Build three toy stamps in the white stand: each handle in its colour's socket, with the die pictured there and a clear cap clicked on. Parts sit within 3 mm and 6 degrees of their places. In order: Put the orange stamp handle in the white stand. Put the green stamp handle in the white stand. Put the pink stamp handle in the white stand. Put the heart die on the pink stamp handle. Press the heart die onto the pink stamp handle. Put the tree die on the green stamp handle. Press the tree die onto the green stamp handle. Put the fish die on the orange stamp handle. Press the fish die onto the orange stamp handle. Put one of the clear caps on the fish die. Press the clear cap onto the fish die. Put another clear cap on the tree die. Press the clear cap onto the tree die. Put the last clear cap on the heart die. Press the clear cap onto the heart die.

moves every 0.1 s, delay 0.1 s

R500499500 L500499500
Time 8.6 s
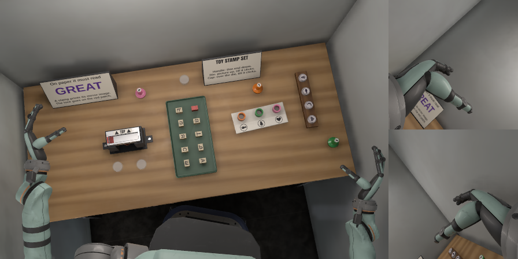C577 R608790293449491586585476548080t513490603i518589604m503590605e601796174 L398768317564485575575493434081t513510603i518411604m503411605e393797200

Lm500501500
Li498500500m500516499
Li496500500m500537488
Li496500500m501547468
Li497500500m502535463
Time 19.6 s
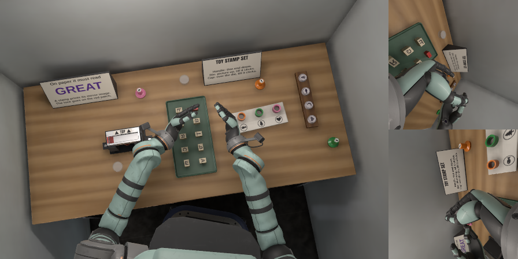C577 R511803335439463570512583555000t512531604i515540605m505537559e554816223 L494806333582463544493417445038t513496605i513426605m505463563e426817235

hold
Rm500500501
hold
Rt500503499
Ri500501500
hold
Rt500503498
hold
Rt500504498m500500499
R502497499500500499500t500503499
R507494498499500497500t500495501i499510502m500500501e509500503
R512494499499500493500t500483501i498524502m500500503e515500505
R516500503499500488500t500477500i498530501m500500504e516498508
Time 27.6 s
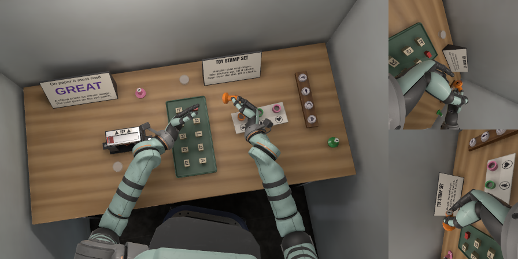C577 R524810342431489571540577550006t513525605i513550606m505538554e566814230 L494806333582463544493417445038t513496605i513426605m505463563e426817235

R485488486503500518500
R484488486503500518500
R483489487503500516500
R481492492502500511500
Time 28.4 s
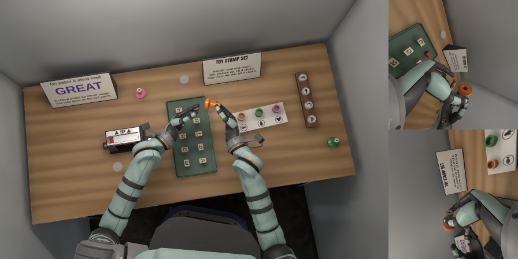C577 R511803335440462571512583554006t513525605i513550606m505538554e554817223 L494806333582463544493417445038t513496605i513426605m505463563e426817235

hold
hold
L507496501t500497500i500503500e501499505
L513494504500499499500t500495500i500505500e504499510
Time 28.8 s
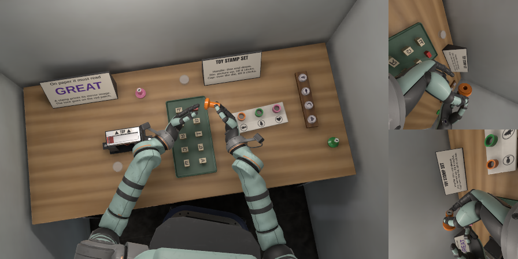C577 R511803335440462571512583554006t513525605i513550606m505538554e554816223 L494806333582463544493417445038t513496605i513426605m505463563e426817236

L515493506i500505500
L514493506t500496500i500505500
L511494504t500496500i500505500
L507495502t500496500i500505500
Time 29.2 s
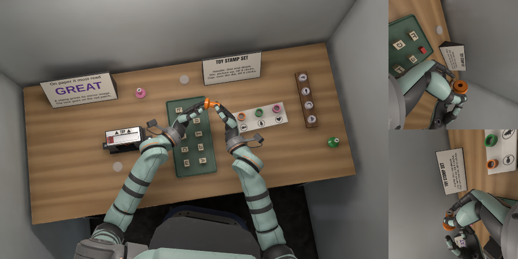C577 R511803336440463571512583554006t513525605i513550606m505538554e554816223 L501803336581462545492417445030t513491605i513432605m505463563e431817239

L503496501t500496500i500505500
Lt500496500i500505500
Lt500496500i500505500
Lt500496500i500505500
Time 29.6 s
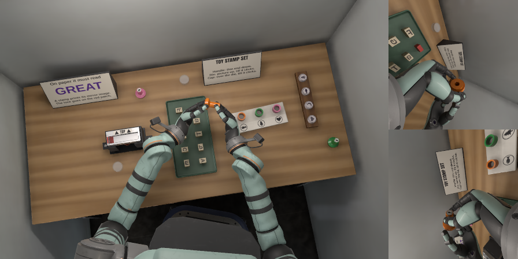C577 R511803335440462571512583554006t513525605i513550606m505538554e554816223 L502803337581463545493417445023t513486605i513438605m505463563e432817240

Lt500496500i499500500
Li500503499m500500499
Lt500492499i501509498m500500498
Lt501487497i502515496m500500497
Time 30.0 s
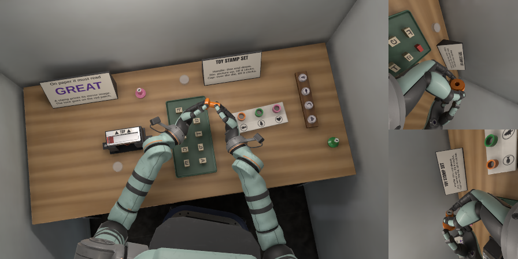C577 R511803335440462571512583554006t513525605i513550606m505538554e554816223 L502803337581463545493417445020t513484605i513439605m505463562e432817240

Lt501486497i502515497m500500497
Lt501485496i502516496m500500497
Lm500500497
hold
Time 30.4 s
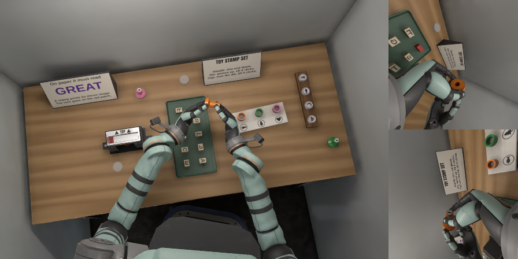C577 R511803335440462570512583554006t513525605i513550606m505538554e554816223 L502803337581463545493417445018t513483604i513441605m505463559e432817240

Rt501506498i501494498 Lm500500497
R500498499t500502500i500498500
Rt500499500i500501500 L500497499
Rt500499500i500501500 Lm500500498
R500498499t500498500i500502500
